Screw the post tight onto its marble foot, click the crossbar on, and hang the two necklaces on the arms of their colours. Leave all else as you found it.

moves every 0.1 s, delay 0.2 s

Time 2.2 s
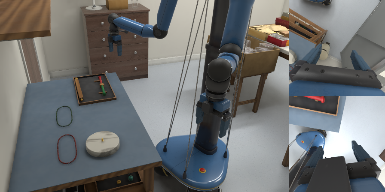C530 R450656673500600500438500578094e524610646 L558641437500600500562500422094e590597509

hold
B502499502
B508495508
B515490516
B521485522
B527482527
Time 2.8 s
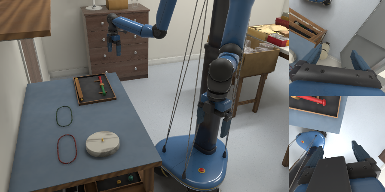C530 R447656670499600500437500577094e522610645 L559641436500600500563500423094e589597508

B531480531
B532479533
B531479533
B529481531
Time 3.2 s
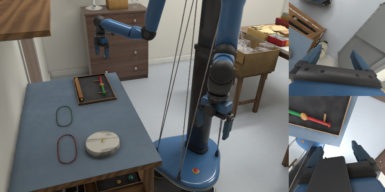C530 R426657656500600500430500572094e506610638 L558641432500600500570500428094e584597507

B525484527
B520487521
B513491513
B505496506
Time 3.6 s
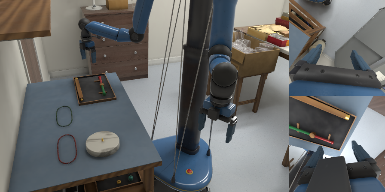C530 R408657639500600500424500565094e488610628 L560641428500600500576500435094e578597505

hold
hold
hold
hold
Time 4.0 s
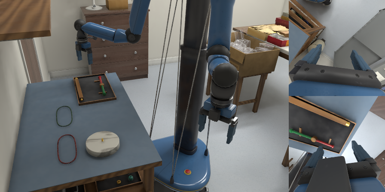C530 R404657635500600500423500564094e483610625 L560641427500600500577500436094e576597505

hold
hold
hold
hold
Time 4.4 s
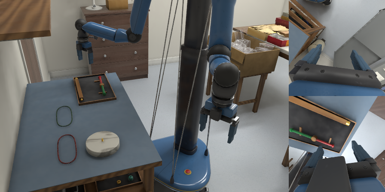C530 R405656636500600500423500564094e483610625 L561641428500600500577500436094e577597505

hold
R498505497503495500500
R493511493506489500500
R491513492508486499500
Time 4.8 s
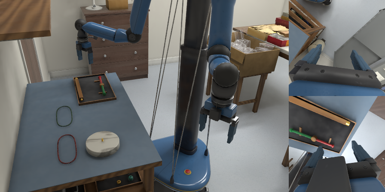C530 R405657636500600501422500563094e483610625 L560641428500600500577500436094e576597505

R491512493508486499500
R492511493508486499500
R493510494508485498460
R494510495508485498460
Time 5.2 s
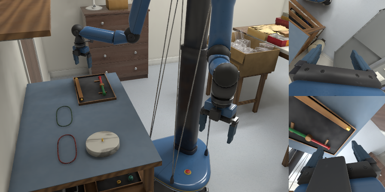C530 R401662632500599512411495545094e481609623 L560641428500600500577500436094e577597505

R494510495508485499460
R494509494508485499500
R493508494507485499460
R493508495507485499460
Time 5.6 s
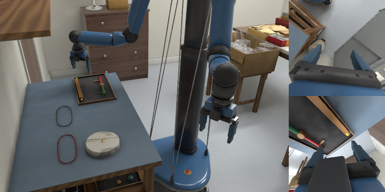C530 R399666630499597523403493525092e479609621 L560641428500600500577500436094e577597505

R494509495508485499467
R494509495508485499500
R493508495508485499500
R493508495508485499500
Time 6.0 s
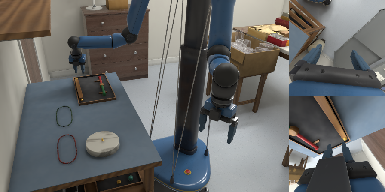C530 R395671627494593535400494498030e478608619 L560641428500600500577500436094e577597505

R493508494508486499500
R493509494507487499500
R493508494506489499500
R496505497504494499500
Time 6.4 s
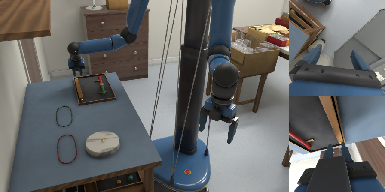C530 R392675625487589544403498476030e477608616 L560641428500600500577500436094e577597505

hold
hold
hold
R500510499
R500520498
